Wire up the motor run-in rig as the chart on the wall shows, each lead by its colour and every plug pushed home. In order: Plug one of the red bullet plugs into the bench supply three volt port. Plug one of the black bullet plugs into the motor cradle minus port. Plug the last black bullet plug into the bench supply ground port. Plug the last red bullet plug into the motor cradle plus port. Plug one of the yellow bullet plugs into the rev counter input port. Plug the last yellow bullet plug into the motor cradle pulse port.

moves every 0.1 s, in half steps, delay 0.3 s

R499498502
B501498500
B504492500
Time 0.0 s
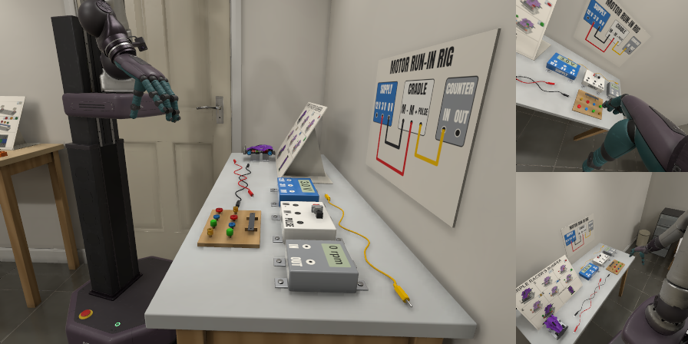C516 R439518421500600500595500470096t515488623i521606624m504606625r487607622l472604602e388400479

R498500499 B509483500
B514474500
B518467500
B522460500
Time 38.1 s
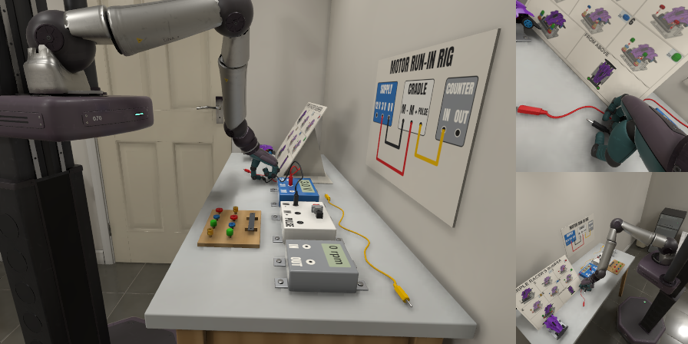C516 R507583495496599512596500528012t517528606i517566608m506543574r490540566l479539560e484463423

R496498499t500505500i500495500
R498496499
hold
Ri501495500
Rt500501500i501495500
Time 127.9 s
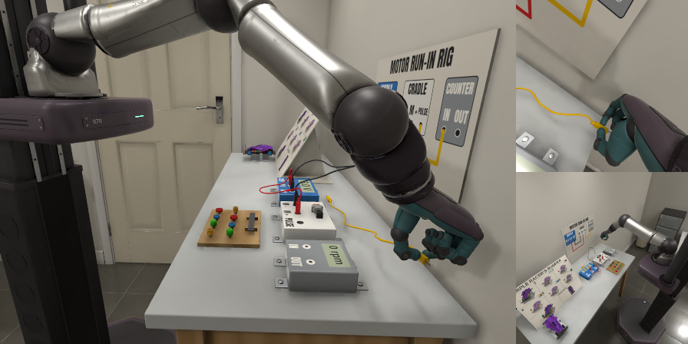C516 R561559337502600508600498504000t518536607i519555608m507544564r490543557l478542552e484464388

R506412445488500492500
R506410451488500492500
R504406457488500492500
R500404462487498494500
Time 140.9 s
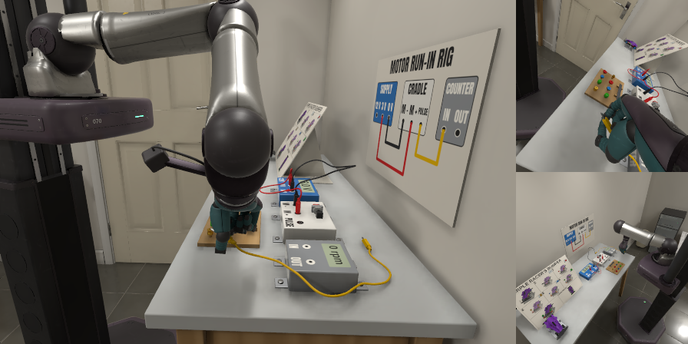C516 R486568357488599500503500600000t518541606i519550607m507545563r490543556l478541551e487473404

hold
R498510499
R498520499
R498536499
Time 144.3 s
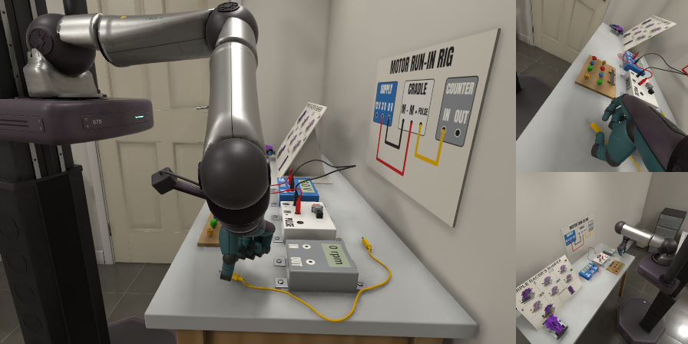C516 R493575354488599503531500595012t517528606i518566608m506543575r490540566l479539560e487476397

hold
hold
hold
hold
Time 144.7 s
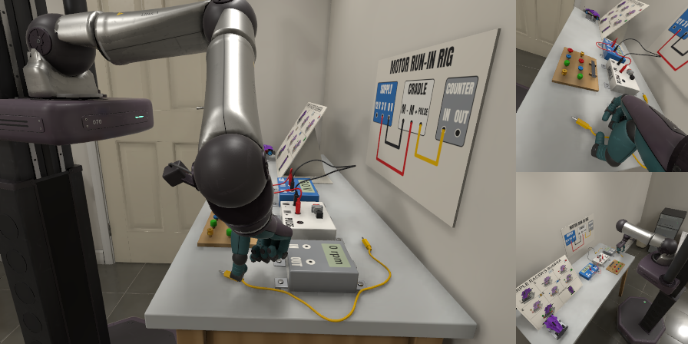C516 R498574352489599506547500588012t517528606i518566608m506543575r490540566l479539560e486474395

R493504502
R485510506500502500500
R477518511
R472524514500504500500
R472530514
R475534513e503524505
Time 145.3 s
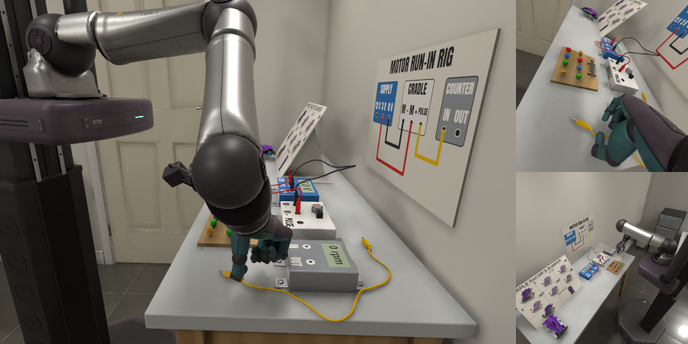C516 R497575352489599506548500588012t517528606i518566608m506543575r490540566l479539560e487475395

R482534509500502500500
R489528507
R495516503
hold
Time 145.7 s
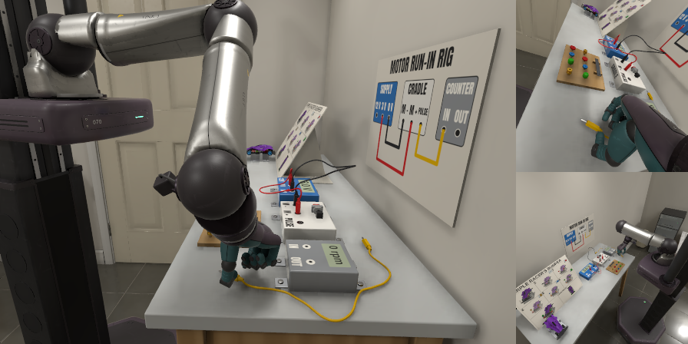C516 R493580355489599506549500587012t517528606i518566608m506543575r490540566l479539560e487478396

hold
R494498500t500504500i500495500
R491496503
Ri500495500
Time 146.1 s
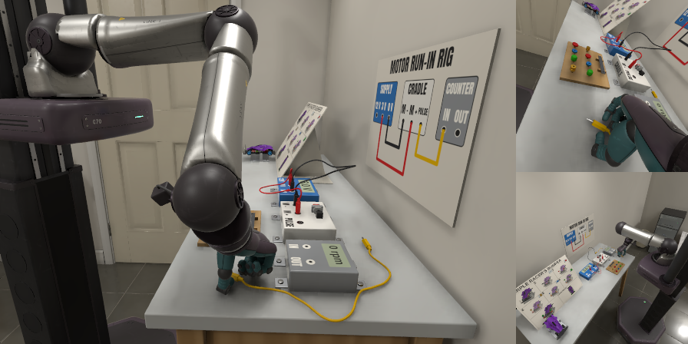C516 R492583355489599506550500587011t517528606i518566608m506543575r490540566l479539560e487479395

Rt500502500i500495500
Rt500502500i501495500
Rt500502500i500495500
Rt500503500i500495500
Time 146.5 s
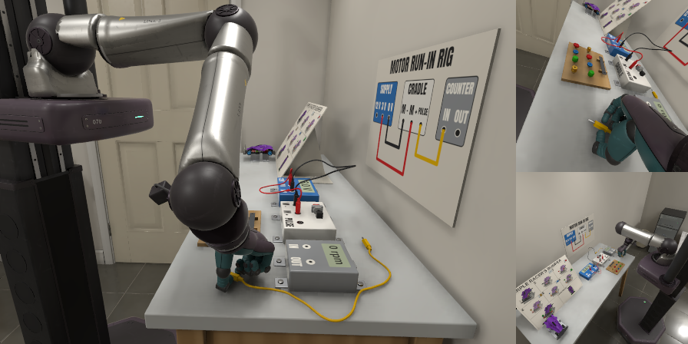C516 R491583356489599506550500587005t517532606i518560608m506543575r490540566l479539560e487479396

Rt500499500i500499500
Rt501506497i501493496m500500498r500500499l500500499
Rt501505497i501495496m500500497r500500497l500500497
Rt501504498i501496498m500500497
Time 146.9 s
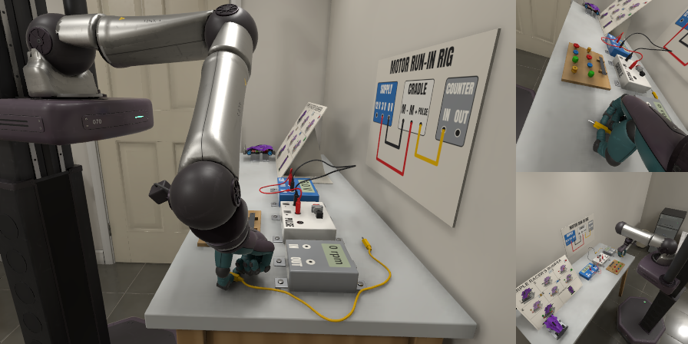C516 R491582356489599506550500587001t517534607i518557609m506543575r490540566l479539560e487479396

Rm500500498r500500498
Rt500504498i501496498m500500498r500500499
Rt500505498i501495498r500501499
R498496499
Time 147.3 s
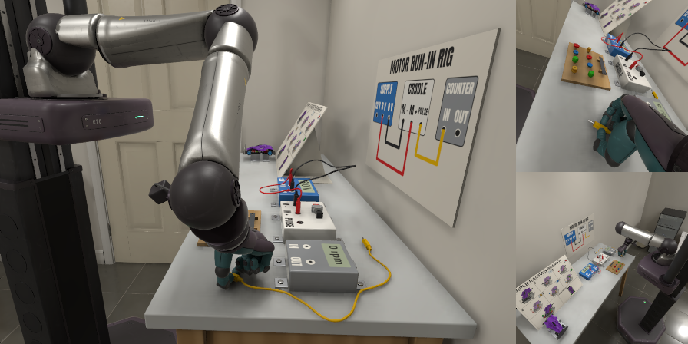C516 R491583356489599506550500587000t518535606i519555607m506544571r490540563l478539557e487479396

R498492499
R498480499t501507497i501493496m500500499r500500499l501501499
R498468499
R497452501t501508497i501492496m500500499r500500499
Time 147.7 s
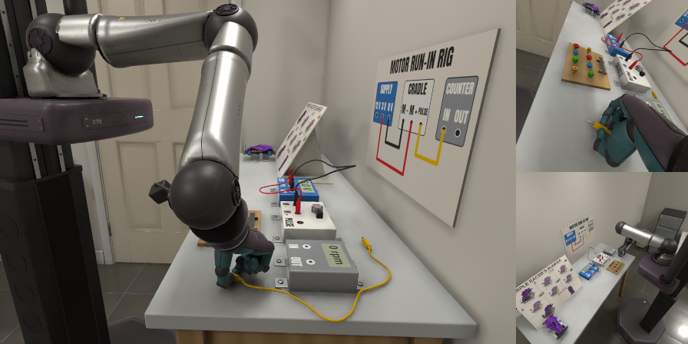C516 R491582356489599506550500587000t518535606i519555608m506544570r490541562l478539557e487478396

R499442502t500509496i501491495m500500499l500500499
R497442501
R498448499t501510495i502490494m500500499r500500499l500500499
R498462499
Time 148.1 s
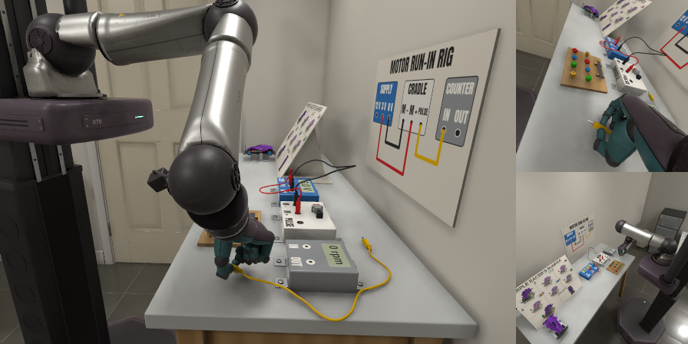C516 R491575356489599506550500587000t518535606i519555608m506544569r490541561l479540556e487474398

R498476499t501512494i502489493m500500499r500500499l500500499
hold
Rt501513493i501487492m500501499r499501499
hold
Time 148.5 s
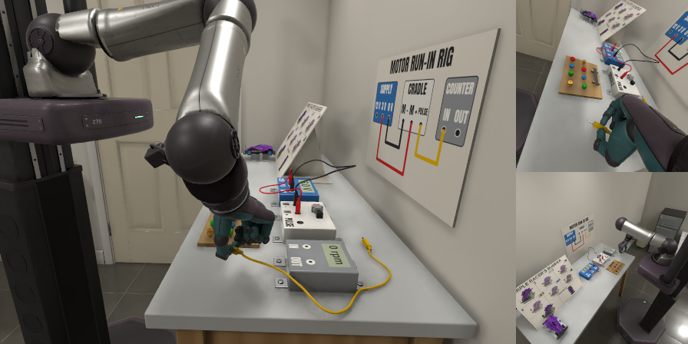C516 R491568356489599506550500587000t518535606i520555608m506544568r490541560l479540555e486469399

Rt502514492m500500499r500501499l500501499
Rt503515492i501486491m500500499r500500499
hold
Rt503516491i502485490m500500499r500500499
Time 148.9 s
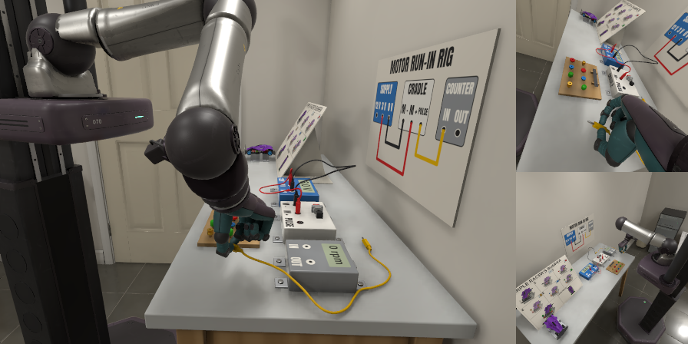C516 R491568356489599506550500587000t517535606i521555608m506544567r490542559l478540554e486468399

hold
Rt503517490i504484489m500500499r500501499l500500499
hold
R500494500499500497500t503518489i504483488m500500499r500501499
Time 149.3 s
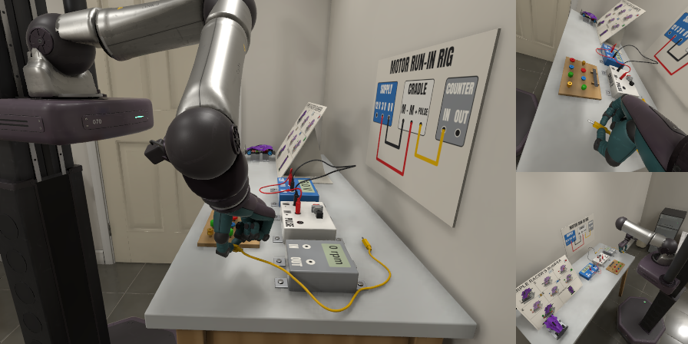C516 R491568356489599506550500587000t518535607i519555609m507544566r490542558l478541553e486468399

R509478505492500487500
R520460511484500472500t503519488i504482487m500501499r500500499l501500499e494458542
R534438520473500453500
R544426525463502439500t503520487i504481486m500501499r500500499l500501499
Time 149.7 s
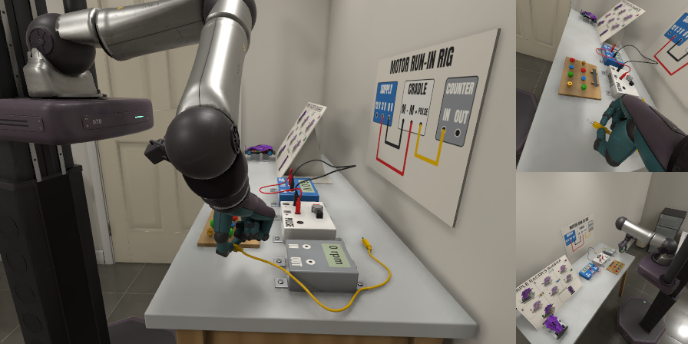C516 R492567356491600505550500587000t518535607i519555609m507544565r490543557l478541552e486467400

R552424528458502429500
R556430529455502426500e471432575
R558442530454502424500e476456566
R560454528454502424500e485482558
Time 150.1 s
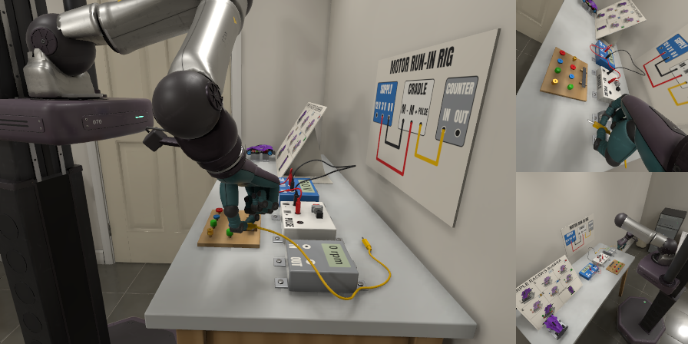C516 R500556359523596486550500586000t518535607i519555609m507545564r490543556l478542551e483455411

R560466528454504424500e496508545
R561478525454504424500e508536534
R562496523454504424500e520566523
R560514516458502431500
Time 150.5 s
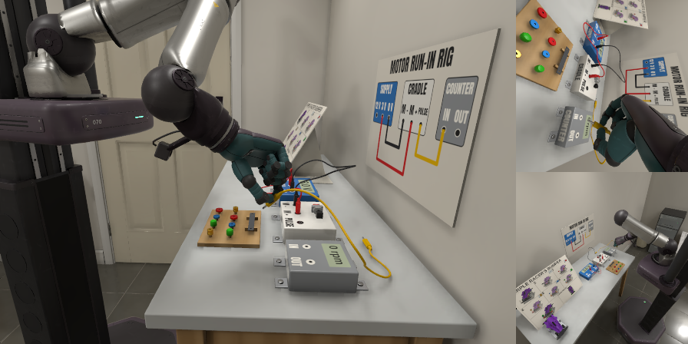C516 R512547363560571464551500586000t518535607i519555609m507545563r490543556l478542551e480449421

R549530506468502449500
R535536497481502468500
R519528494
R509516497496500492500
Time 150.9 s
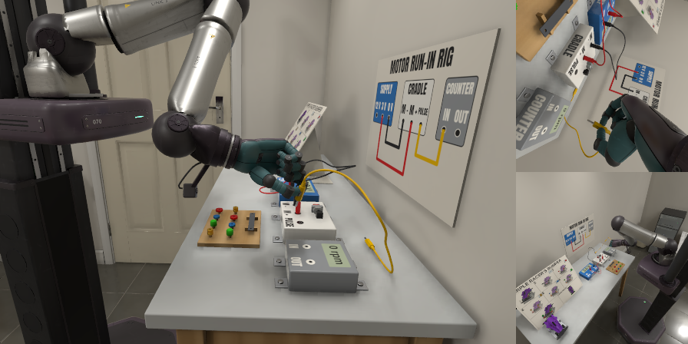C516 R524546366580532450553500585000t518535607i519555609m507545563r490543556l478542551e483461424

R503506499
hold
hold
R498502499
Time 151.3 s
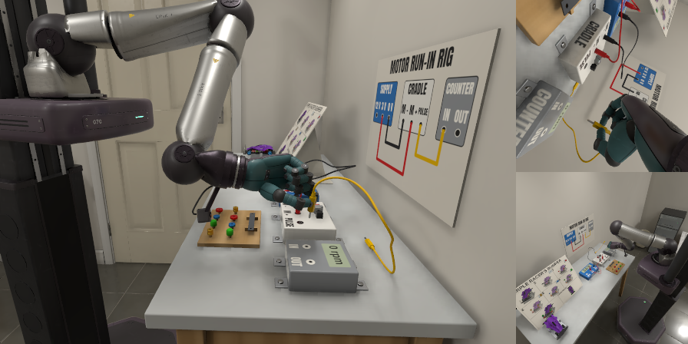C516 R526550365582524448553500585000t518535607i519555609m507545563r490543556l478542551e485467422

R496512499
R496526499498500499500
R496540499496500501500
R496548501494500500500
R494550500
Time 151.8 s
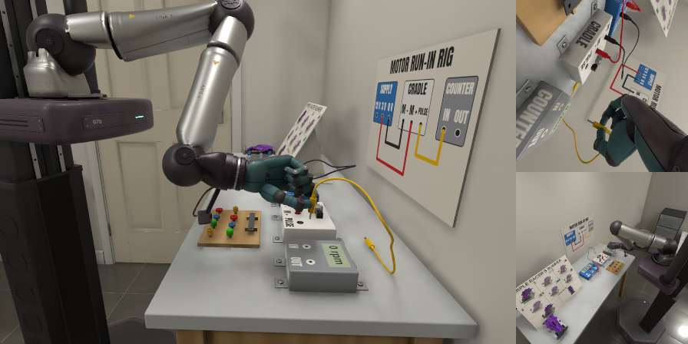C516 R526551365582524448553500585000t518535607i519555609m507545563r490543556l478542551e485469422

R494546500496500499500
R494536498
R497528501
R498520499
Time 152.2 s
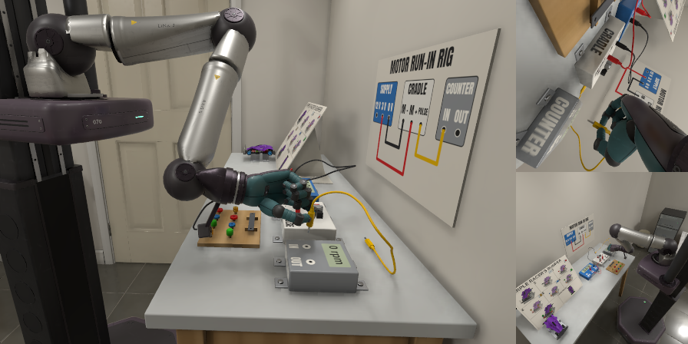C516 R526559365582523448553503585000t518535607i519555609m507545563r490543556l478542551e486476421

R498516499
R494514498
R492510497
hold
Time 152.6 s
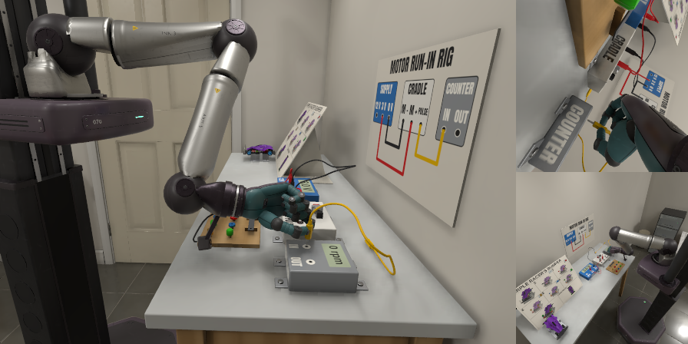C516 R526564366582522447553503585000t518535607i519555609m507545563r490543556l478542551e487480420

R494506498499500502500
hold
hold
hold
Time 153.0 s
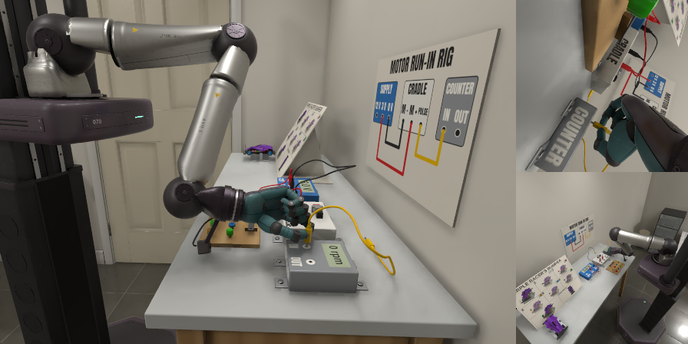C516 R526565366582522447553503585000t518536606i519555609m507545563r490543556l478542551e487481420

hold
hold
hold
R495502496
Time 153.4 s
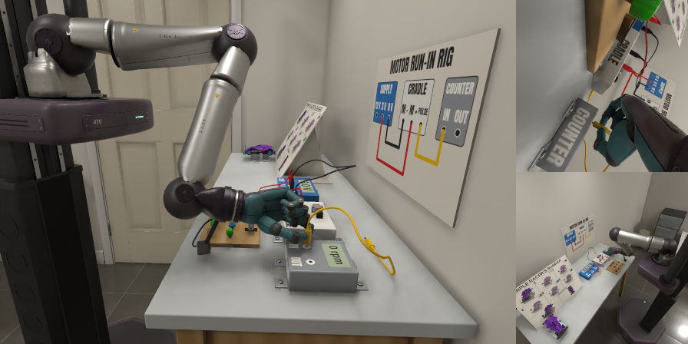C516 R526566366582522447553504585000t518536607i519555609m507545563r490543556l478542551e487481420

R493504496
R494508494
R494514494
R493516496
R493518496
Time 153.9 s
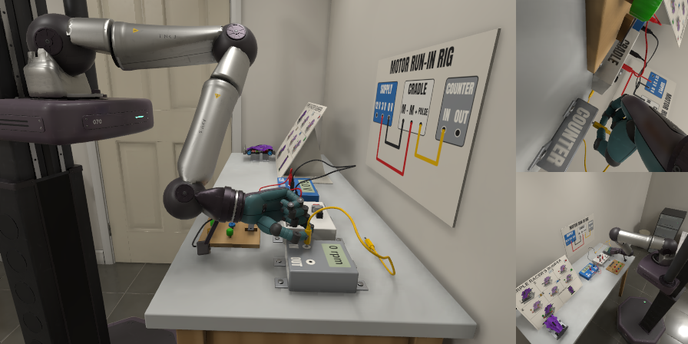C516 R525566365582522447553504585000t518536607i519555609m507545563r490543556l478542551e487481419

R493520496
R495520496
hold
hold
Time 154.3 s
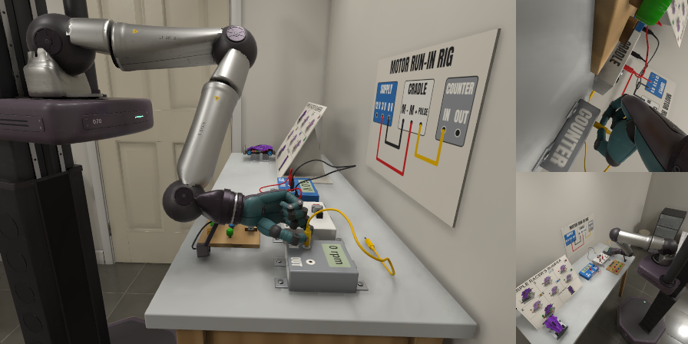C516 R525567365582522448553503585000t517536607i519555609m507545563r490543556l478542551e487483419

hold
hold
R497504497
R499496497
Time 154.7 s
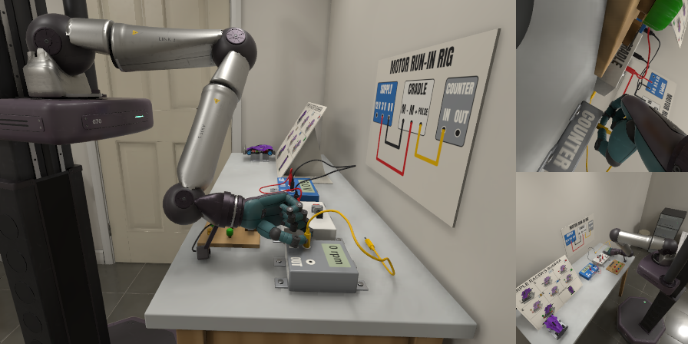C516 R525568365582522448553503585000t516536606i519555609m507545563r490543556l478542551e487483419

R499494497
R499492497
hold
hold
hold
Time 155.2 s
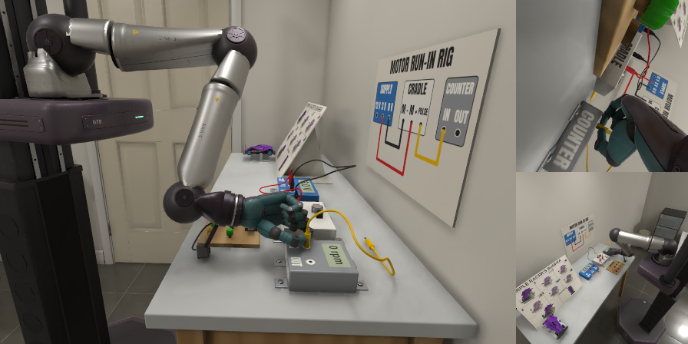C516 R525568366582523447553504585000t517536606i519555609m507545563r490543556l478542551e487482419

R499498497t501511494i502490493
R498500499t499500500i500499500
Rt500498500i500502500
Rt500495501i499504500
